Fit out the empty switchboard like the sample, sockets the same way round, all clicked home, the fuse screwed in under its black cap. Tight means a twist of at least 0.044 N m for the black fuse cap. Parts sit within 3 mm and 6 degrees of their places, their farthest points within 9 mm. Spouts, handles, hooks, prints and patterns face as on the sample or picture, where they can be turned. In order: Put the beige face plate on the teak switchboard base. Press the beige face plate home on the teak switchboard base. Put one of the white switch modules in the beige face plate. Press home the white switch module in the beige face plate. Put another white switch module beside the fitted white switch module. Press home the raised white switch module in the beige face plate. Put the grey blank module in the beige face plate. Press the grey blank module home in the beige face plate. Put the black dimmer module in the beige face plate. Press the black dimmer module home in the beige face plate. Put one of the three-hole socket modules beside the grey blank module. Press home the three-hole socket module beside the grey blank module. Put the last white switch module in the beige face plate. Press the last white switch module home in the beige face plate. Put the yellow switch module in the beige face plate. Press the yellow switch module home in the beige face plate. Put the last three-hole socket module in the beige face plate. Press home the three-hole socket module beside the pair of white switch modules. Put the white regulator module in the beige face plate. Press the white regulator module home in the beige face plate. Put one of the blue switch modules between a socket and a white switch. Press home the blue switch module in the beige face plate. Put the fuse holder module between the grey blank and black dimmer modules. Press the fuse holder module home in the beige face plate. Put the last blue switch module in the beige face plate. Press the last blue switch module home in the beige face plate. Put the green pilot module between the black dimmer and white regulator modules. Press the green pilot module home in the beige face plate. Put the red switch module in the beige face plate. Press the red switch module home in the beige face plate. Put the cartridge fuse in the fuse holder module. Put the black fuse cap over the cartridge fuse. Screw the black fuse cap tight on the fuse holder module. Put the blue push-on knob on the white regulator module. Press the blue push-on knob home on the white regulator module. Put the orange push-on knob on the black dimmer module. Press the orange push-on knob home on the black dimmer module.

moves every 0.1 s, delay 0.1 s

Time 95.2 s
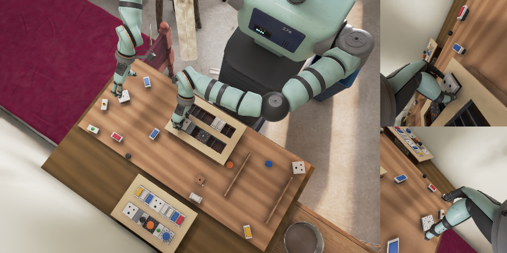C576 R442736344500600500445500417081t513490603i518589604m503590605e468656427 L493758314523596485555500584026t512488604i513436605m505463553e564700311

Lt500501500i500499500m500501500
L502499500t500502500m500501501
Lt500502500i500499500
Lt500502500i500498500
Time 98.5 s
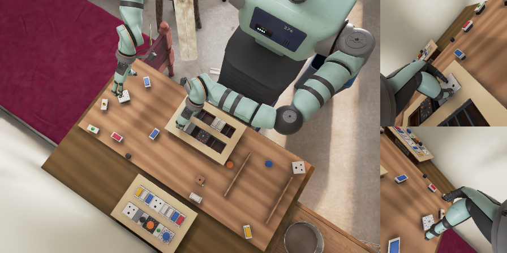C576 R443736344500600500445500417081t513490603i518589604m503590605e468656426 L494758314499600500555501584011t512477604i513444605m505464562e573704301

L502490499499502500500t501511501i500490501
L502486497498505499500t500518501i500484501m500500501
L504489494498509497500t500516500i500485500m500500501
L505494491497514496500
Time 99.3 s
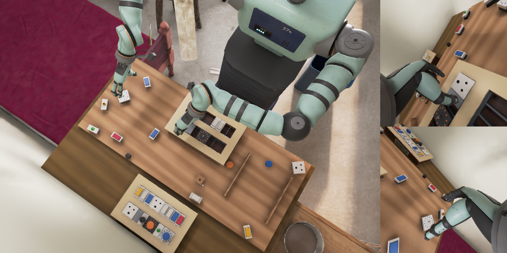C576 R442736344500600500445500417081t513490603i518589604m503590605e468656427 L495754307506600492576501565037t513495604i513426605m505464562e579702296

L507499470494518496500
L508498466494518497500
L509498463494518497500
L509499459493517498500
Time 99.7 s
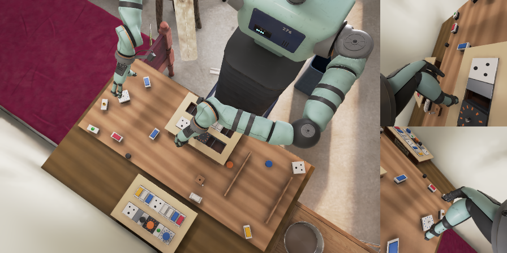C576 R442736344500600500445500417081t513490603i518589604m503590605e468656427 L497754293508598482591500542038t513495605i513426605m505463562e587702290

L509499455493517498500e516499492
L510499455493518498500e516499493
L510499457493518499500e515502494
L509499461493518500500
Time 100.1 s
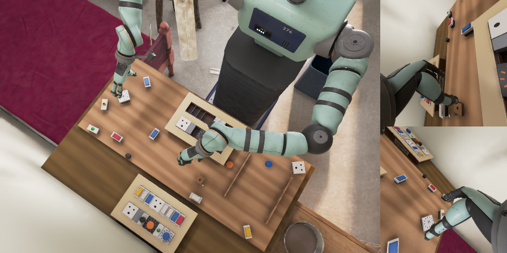C576 R442736343500600500445500417081t513490603i518589604m503590605e468655427 L500754273505595470599500517038t513495605i513426605m505463562e595702286

L508498465493518500500
L508499469493518500500
L508499472493518501500
L507499476493518502500
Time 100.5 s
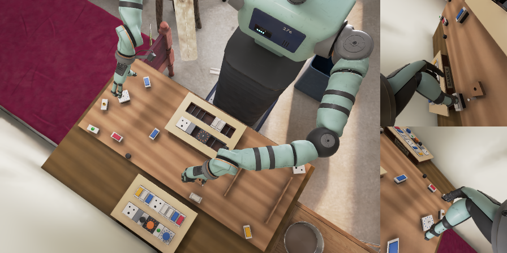C576 R442736343500600500445500417081t513490603i518589604m503590605e468656427 L503754257496592461599500490038t513495605i513426605m505463562e599704285

L506501480493518502500
L506505484493517502500
L505509488494515502500
L504512492495512502500
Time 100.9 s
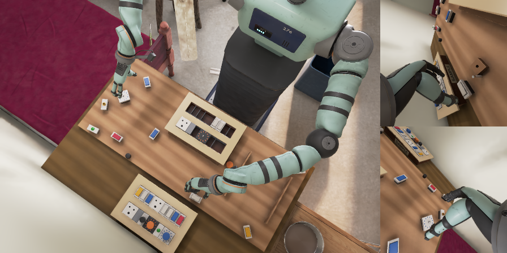C576 R442736343500600500445500417081t513490603i518589604m503590605e468656427 L505756247482587455593501464038t513495605i513426605m505463562e601709285

L503513496496508501500
L502510499
L502505500
L501501501
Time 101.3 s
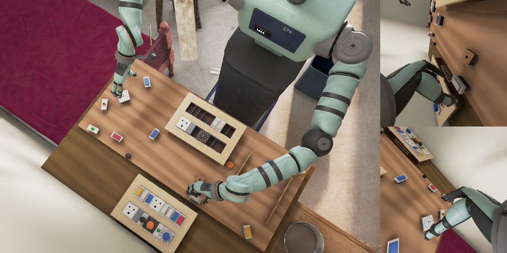C576 R442736343500600500445500417081t513490603i518589604m503590605e468656427 L506761244475585453588500452038t513495605i513426605m505463562e600714287

hold
hold
hold
L502502501
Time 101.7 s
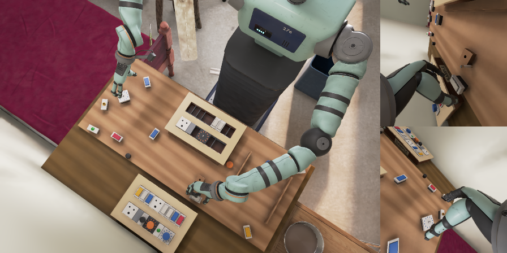C576 R442736344500600500445500417081t513490603i518589604m503590605e468656427 L505762244475585453588500452038t513495605i513426605m505463562e599715287

L502507501
L501509501
L501508501t500498500i500503500
L502506501t500495500i500505500
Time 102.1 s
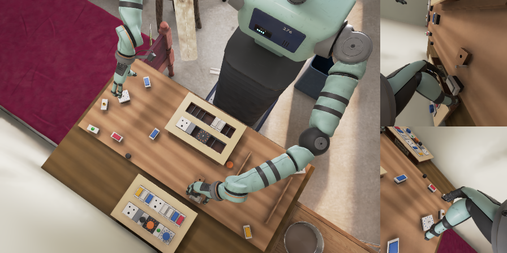C576 R442736343500600500445500417081t513490603i518589604m503590605e468656427 L505766244475585453588500452038t513495605i513426605m505463562e598716288

L502504501i500505500
L502502502t500496500i500505500
Lt500497500i500505500
L501499501t500496500i500505500
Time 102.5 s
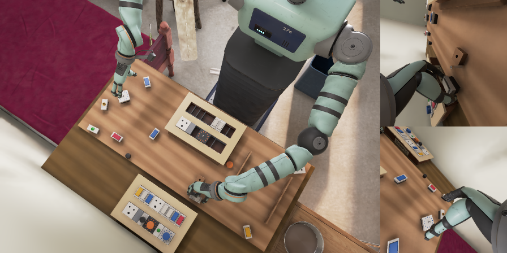C576 R442736343500600500445500417081t513490603i518589604m503590605e468656427 L506768244475585453588500452030t513490605i513432605m505463562e598718288

Lt500496500i500505500
Lt500499500i500502500
Lt500494499i500506499m500500499
Lt501489499i501510499m500500497
L502497501t501488498i501511498
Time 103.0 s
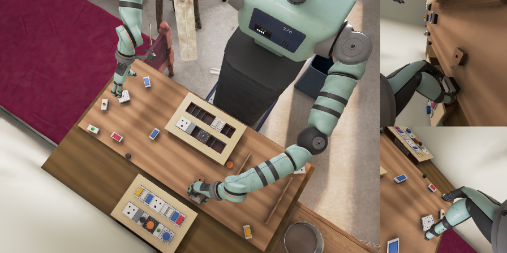C576 R442736344500600500445500417081t513490603i518589604m503590605e468656427 L505768244475585453588500452027t513489604i513436605m505463562e598718288

L502492501t501486498i502513498m500500497
L502484501m500500497
L501473504500496500500i501513498
L501464508500492500500m500500497e510475489
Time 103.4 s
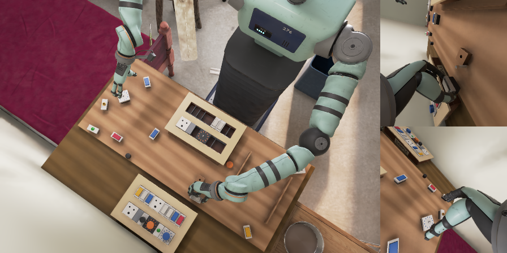C576 R442736343500600500445500417081t513490603i518589604m503590605e468656427 L505764245476585453588500453026t513488604i513436605m505463558e599716288

L501465513500487500500
L501472519501483500500
L500483526501482500500m500500498
L500493532501481500500
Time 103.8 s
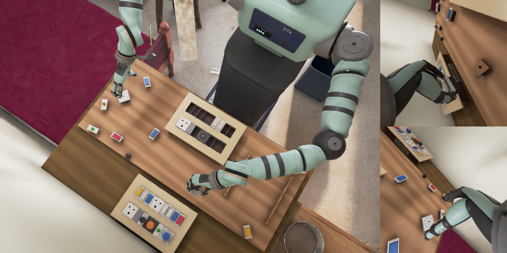C576 R442736344500600500445500417081t513490603i518589604m503590605e468656427 L506751251486585449596499473026t513488604i513436605m505463555e604704283

L500498538501480501500
L500499543500480501500m500499498
L499498548500481500500
L499498552501481500500
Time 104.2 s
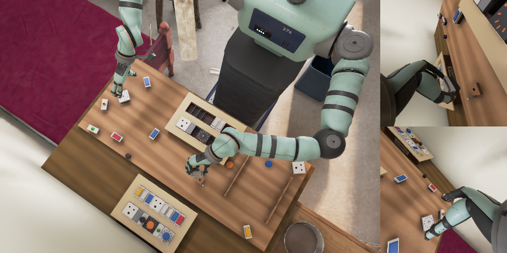C576 R442736343500600500445500417081t513490603i518589604m503590605e468656427 L506750268501585447600500502026t513488604i513436605m505463553e602701283

L500498554501480500500
L500498554500480500500
L500499553500480500500
L500499553500480500500
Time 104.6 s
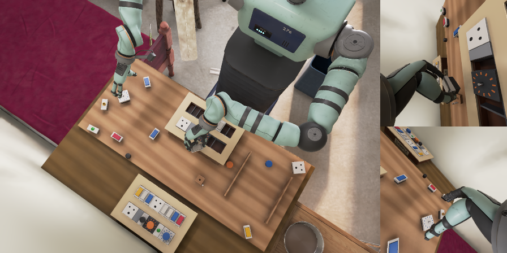C576 R442736344500600500445500417081t513490603i518589604m503590605e468656427 L505750292516585449595500531026t513488604i513436605m505462552e590702289

L500499550501481500500
L500498547500481500500
L500499542500480499500
L500499535500480500500
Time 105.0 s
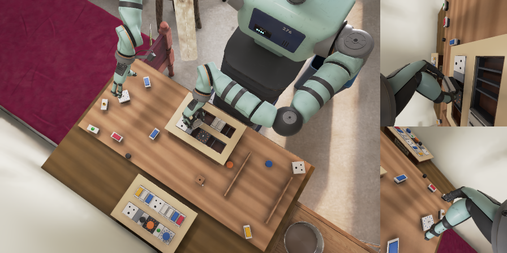C576 R442736344500600500445500417081t513490603i518589604m503590605e468656427 L505750313530585456582500557026t513488604i513436605m505462552e574702300

L501500528500481500500
L501502522500481500500
L501506516500483500500
L501508511501487501500t500487498e488493520
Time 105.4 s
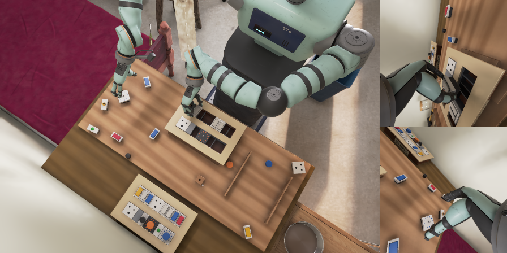C576 R442736344500600500445500417081t513490603i518589604m503590605e468656427 L505751325542584466563500578026t513488604i513436605m505462552e562697314

L501507506501493501500e493494512
L502504502e496499506
L502501500e499500502
hold
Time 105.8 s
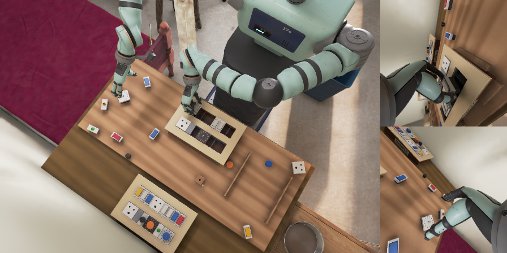C576 R442736344500600500445500417081t513490603i518589604m503590605e468656427 L505755327544585471555500583026t513488604i513436605m505462552e558694320

L502498500500500500500
hold
hold
L500499500
L500500500
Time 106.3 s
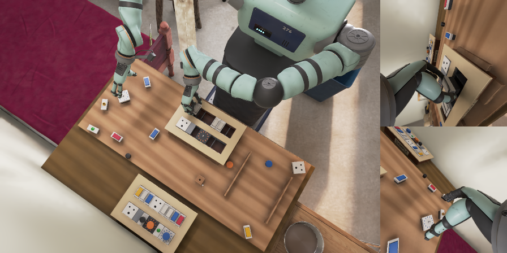C576 R442736344500600500445500417081t513490603i518589604m503590605e468655426 L505755327544585471555500583026t513488604i513436605m505462552e558694320

L501501500
L501501500
L501502500
L502502501
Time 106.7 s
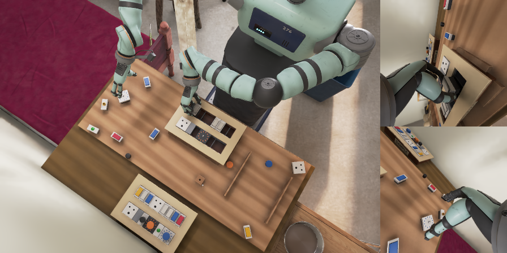C576 R442736344500600500445500417081t513490603i518589604m503590605e468655426 L505756327544585471555500583026t513488604i513436605m505462552e558695320

L502502501
L502502500
hold
hold
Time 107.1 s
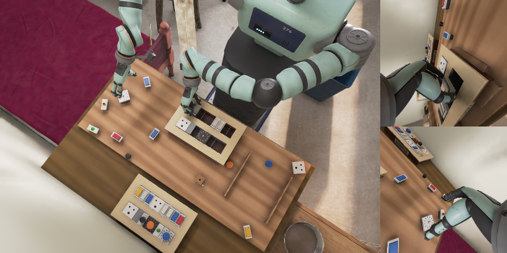C576 R442736344500600500445500417081t513490603i518589604m503590605e468655426 L505757327544585471555500583026t513488604i513436605m505462552e558696320

hold
L501501501
L502504501t500490499i501510498
Lt500497500i500504500
Lt500501500i500499500
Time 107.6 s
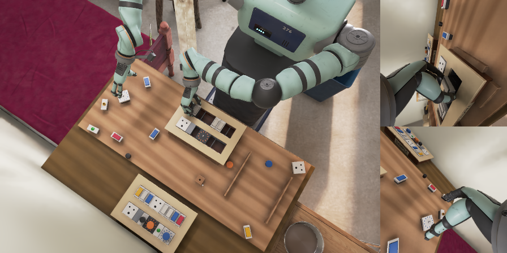C576 R442736344500600500445500417081t513490603i518589604m503590605e468655426 L505759327544585471555500583026t512488604i512436605m505462552e558697321

Lt500501500i500499500
Lt500502500i500498500
Lt501502500
Lt501506500i501494500m500500502
Lt500505500i500494500m500501505
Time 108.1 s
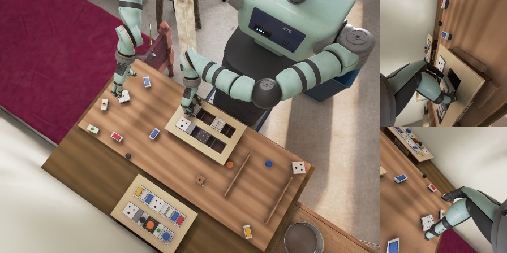C576 R442736344500600500445500417081t513490603i518589604m503590605e468655426 L505759327544585471555500583031t512491604i512433605m505462553e558697320

L502496500501500501500t500503500i500495500m500502506
L503489500504500507500m500501506
L505483500508500512500t500496500i500502500m500500506
L506486499510500515500t500490500i500508500m500499504
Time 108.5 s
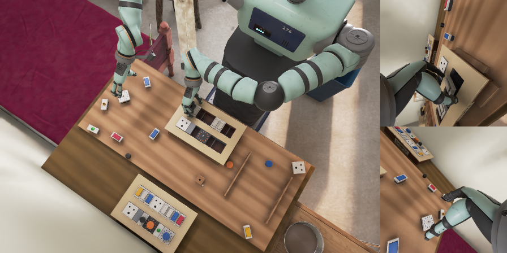C576 R442736344500600500445500417081t513490603i518589604m503590605e468655426 L505756327538589474555500583036t513495604i512427606m505464560e560695318

L505493499510500515500t500488500i500511500e519507473
L503497499510500515500t500489500i500511500
L503498499510500515500t500490500i500513500
L503498499510500515500t500491500i501513500
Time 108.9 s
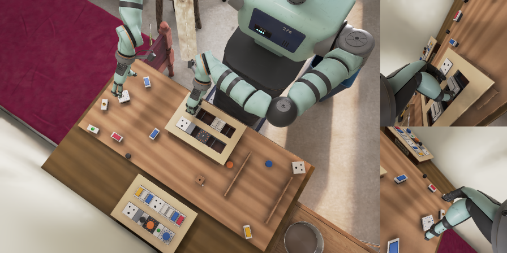C576 R442736343500600500445500417081t513490603i518589604m503590605e468656427 L506754327516598489555500583018t513482604i512439606m505463563e568696306

L503499499509500514500t500491500i500507500
L503498499506500509500t500499500i500504499
Lt500495499i501508498m500500499
Lt500497500i500501500m500501500
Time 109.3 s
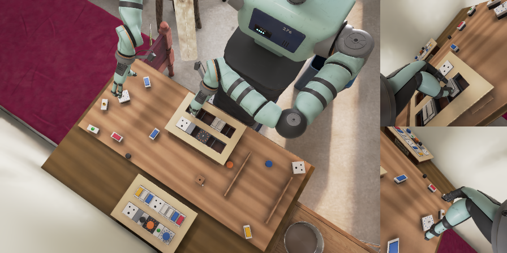C576 R442736343500600500445500417081t513490603i518589604m503590605e468656427 L506754327500600500555500583006t513475605i513449605m505463563e576701298

Lt500496499i500503499m500500499
Lt500499500i500498500m500500501
Lm500499500
Li500498501m500500501
hold
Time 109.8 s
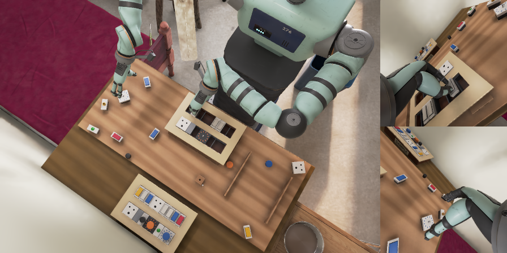C576 R442736344500600500445500417081t513490603i518589604m503590605e468656427 L506754327500600500555500583001t513471604i514451605m505463563e576701298

hold
L501499501m500500499
L502500501
L502502501
L502504501
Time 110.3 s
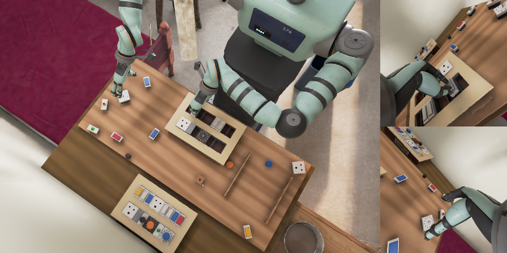C576 R442736344500600500445500417081t513490603i518589604m503590605e468656427 L506754327500600500555500583002t513472604i514450605m505463562e576701298

L502506501
L502508500
L502509500i499499500
L502509500
